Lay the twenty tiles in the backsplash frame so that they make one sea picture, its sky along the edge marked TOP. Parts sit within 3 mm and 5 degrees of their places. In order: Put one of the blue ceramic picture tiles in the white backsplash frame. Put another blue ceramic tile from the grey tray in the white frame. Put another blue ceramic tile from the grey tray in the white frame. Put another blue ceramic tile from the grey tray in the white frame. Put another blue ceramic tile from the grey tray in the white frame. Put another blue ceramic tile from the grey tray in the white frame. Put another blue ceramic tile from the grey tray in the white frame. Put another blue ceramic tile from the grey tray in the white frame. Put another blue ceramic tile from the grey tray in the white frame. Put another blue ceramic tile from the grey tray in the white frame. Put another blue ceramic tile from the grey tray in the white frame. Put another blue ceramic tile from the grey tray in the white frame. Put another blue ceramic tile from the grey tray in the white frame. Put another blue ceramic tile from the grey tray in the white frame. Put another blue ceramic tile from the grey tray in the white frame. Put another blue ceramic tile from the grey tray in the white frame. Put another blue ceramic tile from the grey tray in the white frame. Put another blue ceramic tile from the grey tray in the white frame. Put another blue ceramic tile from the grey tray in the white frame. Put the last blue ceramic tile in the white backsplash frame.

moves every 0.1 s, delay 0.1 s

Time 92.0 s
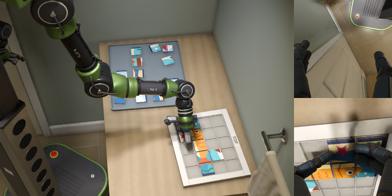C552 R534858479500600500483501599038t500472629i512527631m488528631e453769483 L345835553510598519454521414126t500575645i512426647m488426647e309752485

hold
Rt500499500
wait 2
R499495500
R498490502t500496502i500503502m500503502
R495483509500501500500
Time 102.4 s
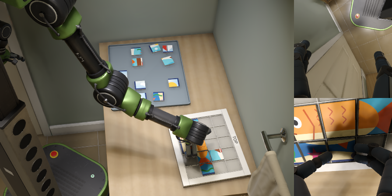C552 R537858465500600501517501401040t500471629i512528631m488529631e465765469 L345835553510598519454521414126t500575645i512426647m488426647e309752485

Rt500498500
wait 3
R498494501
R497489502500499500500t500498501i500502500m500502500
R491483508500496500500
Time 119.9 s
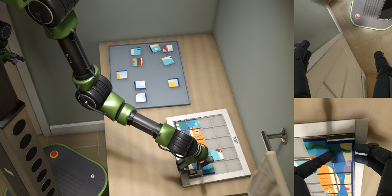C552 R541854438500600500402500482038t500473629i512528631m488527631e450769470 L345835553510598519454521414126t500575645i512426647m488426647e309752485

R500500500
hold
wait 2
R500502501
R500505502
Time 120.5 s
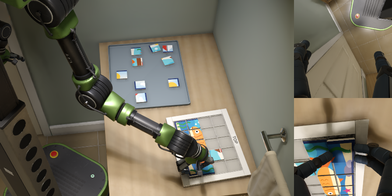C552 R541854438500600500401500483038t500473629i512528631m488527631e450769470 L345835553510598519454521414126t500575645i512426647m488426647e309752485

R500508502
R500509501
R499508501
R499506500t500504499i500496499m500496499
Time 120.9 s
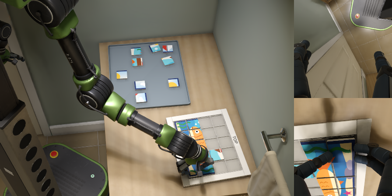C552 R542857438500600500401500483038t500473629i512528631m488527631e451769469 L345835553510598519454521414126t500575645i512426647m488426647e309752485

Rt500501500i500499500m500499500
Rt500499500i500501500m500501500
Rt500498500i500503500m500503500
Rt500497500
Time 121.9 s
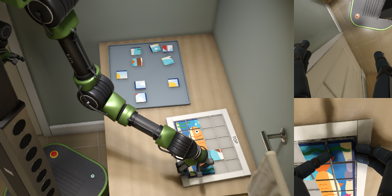C552 R541857438500600500401500483043t500469629i512530631m488530631e452769469 L345835553510598519454521414126t500575645i512426647m488426647e309752485

R489478521500483500500
R481477539500470500500
R472478556500457500500m500501500
R466483571500446500500
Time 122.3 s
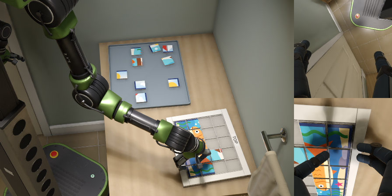C552 R538851445500600499407500464050t500466632i512533633m488533633e447770472 L345835553510598519454521414126t500575645i512426647m488426647e309752485

R462489579501439500500
R460494583501435500500
R459497585502433500500
R458499585501432501500
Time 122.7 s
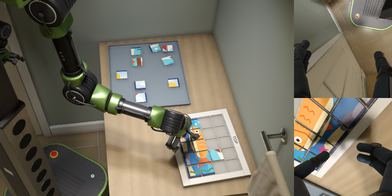C552 R528848466500600499440499420050t500466632i512533633m488533633e438772477 L345835553510598519454521414126t500575645i512426647m488426647e309752485

R458500586502432501500
R458500586501433501500
R457500586502433501500
R457499585501433501500
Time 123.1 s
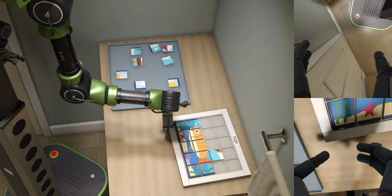C552 R515848496501600499516499401050t500466632i512533633m488533633e433772479 L345835553510598519454521414126t500575645i512426647m488426647e309752485

R457500585501433501500
R457501586501433501500
R458503585501433501500
R459507583501435501500
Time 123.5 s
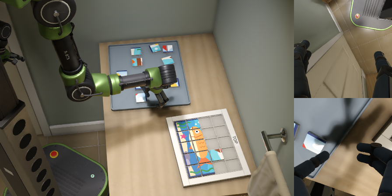C552 R502848522501600499577499436050t500466632i512533633m488533633e436772481 L345835553510598519454521414126t500575645i512426647m488426647e309752485

R461512578501439501500
R467515564500450501500
R475515549500462501500
R484512530500476501500
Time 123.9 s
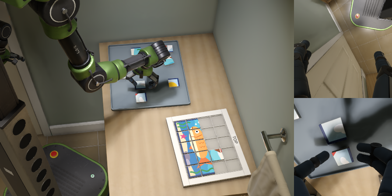C552 R491852545501600500600499493050t500466632i512533633m488533633e444770490 L345835553510598519454521414126t500575645i512426647m488426647e309752485

R492508516
hold
hold
hold
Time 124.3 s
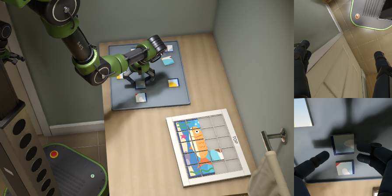C552 R488854551500600500600500509050t500466632i512533633m488533633e448769496 L345835553510598518454521414126t500575645i512426647m488426647e309752485

R499500500
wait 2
R501503500501500500500
R502506501
R503509501
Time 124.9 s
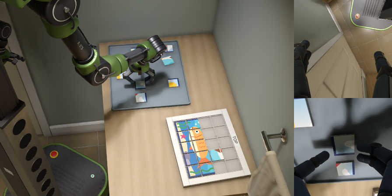C552 R488855551500600500600500509050t500466632i512533633m488533633e448769496 L345835553510598518454521414126t500575645i512426647m488426647e309752485

R502510500
R501511500
R500512500
R499510500
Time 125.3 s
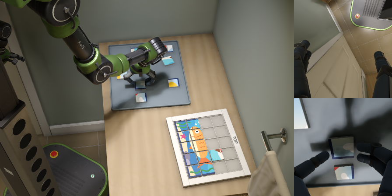C552 R489857551500600501600500509050t500466632i512533633m488533633e449768498 L345835553510598518454521414126t500575645i512426647m488426647e309752485

R499508499
hold
hold
R500500500
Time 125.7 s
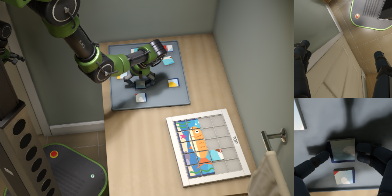C552 R489861551500600500600500509050t500466632i512533633m488533633e451768498 L345835553510598518454521414126t500575645i512426647m488426647e309752485

Rt500504498i500496498m500496498
Rt500511498i500489498m500488498
Rt500511498i500489498
Rt500498500i500502500m500502500
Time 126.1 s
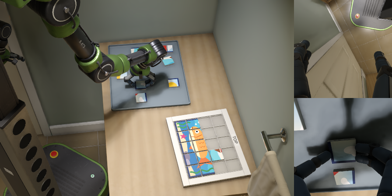C552 R489861551500600501600500509041t500470631i512528631m488529631e451768499 L345835553510598518454521414126t500575645i512426647m488426647e309752485

Rt500498500i500503500m500503500
Rt500498499i500502499m500502499
Rt500506498i500494498m500494498
Rm500493498
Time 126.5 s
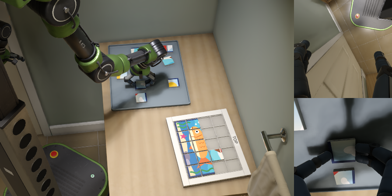C552 R489861551500600501600500509042t500471630i512530631m488530631e451768499 L345835553510598518454521414126t500575645i512426647m488426647e309752485

hold
hold
R499493499501500497500
R500483497503499494500t500505498i500495498
R505471490505496490500
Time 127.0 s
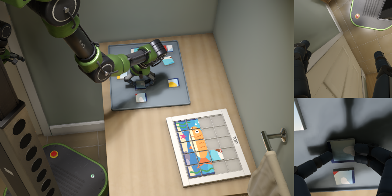C552 R489860551500600501600500509038t500473629i512528631m488528631e450768498 L345835553510598519454521414126t500575645i512426647m488426647e309752485

R513460480507492486500
R526451465508486481500
R539445451507480477500
R549442439505474474500t500507497m500495498
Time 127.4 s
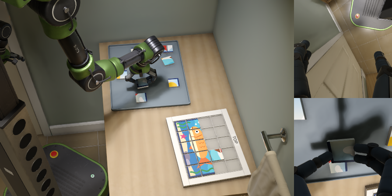C552 R492852548510599506598489513037t500472629i512527631m488527631e441771489 L345835553510598518454521414126t500575645i512426647m488426647e309752485

R555440431503471473500
R559441428499470475500
R560444426495470478500
R562452426490471483500
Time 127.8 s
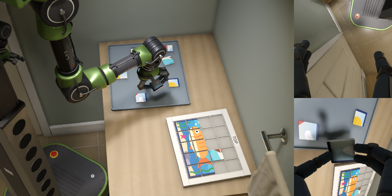C552 R510832528535591521582459540037t500472629i512527631m488527631e431772479 L345835553510598519454521414126t500575645i512426647m488426647e309752485

R563460426487472488500
R564472427484472493500
R564483427482472498500
R564491427481471502500
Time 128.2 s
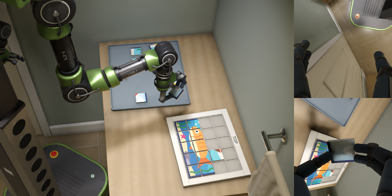C552 R529818506542588524559454566037t500472629i512527631m488527631e434772480 L344835553510598519454521414126t500575645i512426647m488426647e309752485

R565496427480471505500
R565498427480471508500
R565498427480470510500
R565498428482470511500
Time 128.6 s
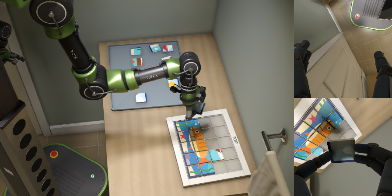C552 R546816486534592519539468586037t500472629i512527631m488527631e452770481 L345835553510598519454521414126t500575645i512426647m488426647e309752485

R565498428483469512500
R563498430485470512500
R559497434487471512500
R548497446490476511500
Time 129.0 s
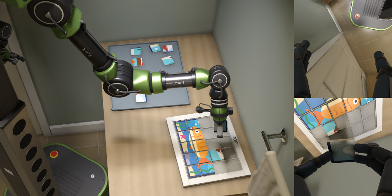C552 R568817461516598509507490599037t500472629i512527631m488527631e474761477 L345835553510598519454521414126t500575645i512426647m488426647e309752485

R536497459492482510500
R522498475494488507500
R511497487496494505500
R504498495498497503500
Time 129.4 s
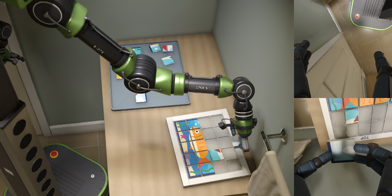C552 R581817446503600502486499599037t500472629i512527631m488527631e492749472 L345835553510598519454521414126t500575645i512426647m488426647e309752485

hold
hold
hold
hold
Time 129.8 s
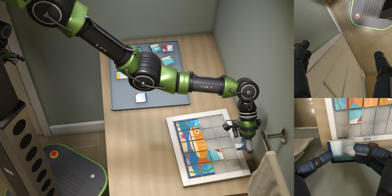C552 R582816445500600500483500599037t500472629i512527631m488527631e494746472 L345835553510598519454521414126t500575645i512426647m488426647e309752485

hold
R498502500e500504500 L499503500e499503500
R498508500e500510500 L499509500e499509500
R498516500e500518500 L499518500e499517500
R499524500e501523500 L499525500e499524501
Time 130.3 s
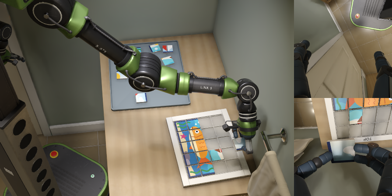C552 R582818445500600500483500599037t500472629i512527631m488527631e494747472 L345837553510598519454521414126t500575645i512426647m488426647e309753485

R499531500e502526500 L499532500e500528501
R499533500e502527500 L499534500e500530501
R499531500e501528500 L499533500e500530501
R499529500e501529500 L498530500e500529500
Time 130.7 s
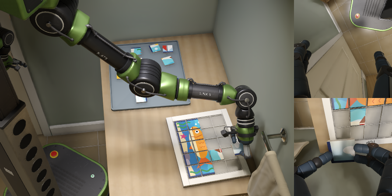C552 R582828445500600500483500599037t500472629i512527631m488527631e495755472 L345846553510598519454521414126t500575645i512426647m488426647e309761485

R499528500e500529500 L498529500e499529500
R499529500e501529500 L498530500e499530500
R499529500e500530500 L499530500e499530501
R499529500e500530500 L499531500e499530501
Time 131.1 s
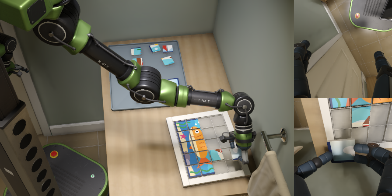C552 R582837445500600500483500599037t500472629i512527631m488527631e495764472 L345856553510598519454521414126t500575645i512426647m488426647e309770485

R499529500e500530500 L499531500e499530501
R499528500e500530500 L499530500e499530500
R499529500e500530500 L499530500e499530500
R499527500e500530500 L499528500e499530500
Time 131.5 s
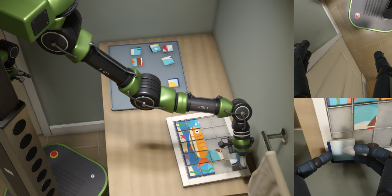C552 R582846445500600500483500599037t500472629i512527631m488527631e495773472 L345865553510598519454521414126t500575645i512426647m488426647e309780485

R499523500e499531500 L499524500e499529499
R499516500e499525500 L499517500e499523499
hold
hold
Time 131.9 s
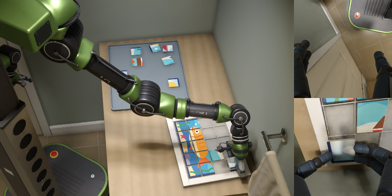C552 R582853445500600500483500599037t500472629i512527631m488527631e495783472 L345872553510598519454521414126t500575645i512426647m488426647e309789485

hold
hold
R498503502
R498506503
R498509503
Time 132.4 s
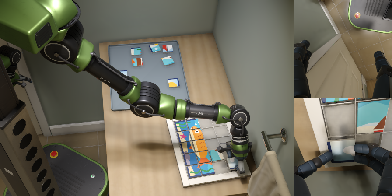C552 R582854445500600500483500599037t500472629i512527631m488527631e494784472 L345873553510598518454521414126t500575645i512426647m488426647e309790485

R499509502
R499507501
R499505501t500505497i500496499m500496499
R499503500t500502499i500499500m500499500
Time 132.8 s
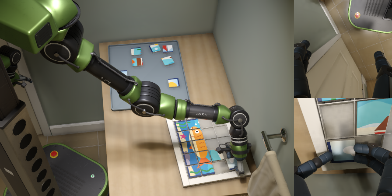C552 R582857446500600500483500599037t500472629i512527631m488527631e495784472 L345873553510598519454521414126t500575645i512426647m488426647e309790485

Rt500499500i500501500m500501500
Rt500498501i500502500m500502500
Rt500497501i500503500m500503500
Rt500497500
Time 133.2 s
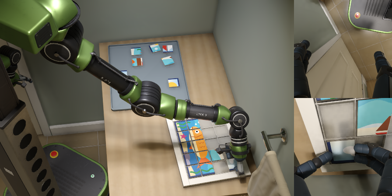C552 R582858446500600500483500599039t500472629i512528631m488528631e495784472 L345873553510598519454521414126t500575645i512426647m488426647e309790485

hold
Rt500499500
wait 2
R499494501
R498489503500499500500t500498500i500502500m500502500
R494483510500496500500
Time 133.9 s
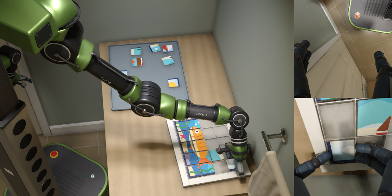C552 R582858446500600500483500599044t500469630i512530631m488530631e495784472 L345873553510598519454521414126t500575645i512426647m488426647e309790485

R489478521500493500500
R481477539500488500500
R473477555500484500500
R466483570500479500500
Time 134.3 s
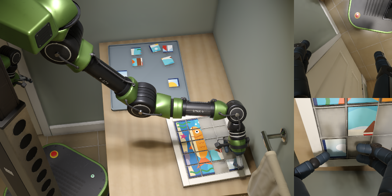C552 R581853449500600500479500598047t500467629i512532631m488532631e490789475 L345873553510598519454521414126t500575645i512426647m488426647e309790485

R462489578500477500500
R459495583500475500500
R459497584500475500500
R458499584501474500500
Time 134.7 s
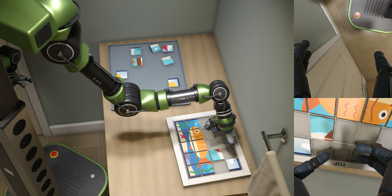C552 R570848474500600500455501589048t500467629i512532631m488532631e476798483 L345873553510598519454521414126t500575645i512426647m488426647e309790485

R459499584501474500500
R458499584501474500500
R459499584501475501500
R459500584500475501500
